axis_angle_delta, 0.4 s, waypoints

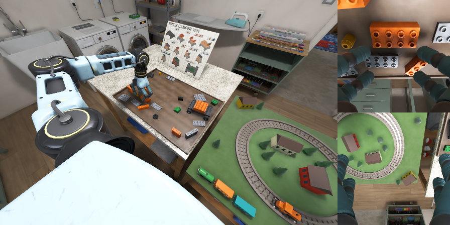R 545 -165 1300, 0 0 -100, 0 100 0, 112, tips 19 -66 131, 19 66 131, -19 66 131, -19 -66 131. L 375 482 933, -20 0 -98, -2 -100 1, 53, tips 19 35 118, 19 -35 117, -19 -34 117, -19 35 118. Base. Head 40 53. Camera 111 50 1408, 46 39 -80, 64 -76 0

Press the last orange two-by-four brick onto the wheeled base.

right position: 0.0 0.0 0.0; index: 0.0 0.0 0.0; middle: 0.0 0.0 0.0
left position: 0.0 -0.2 -0.6; gripper: 5.3; thumb: 0.0 0.0 0.0; index: 0.0 0.0 0.1; middle: 0.0 0.0 0.0; ring: 0.0 0.0 -0.1
base: 0.0 0.0 0.0
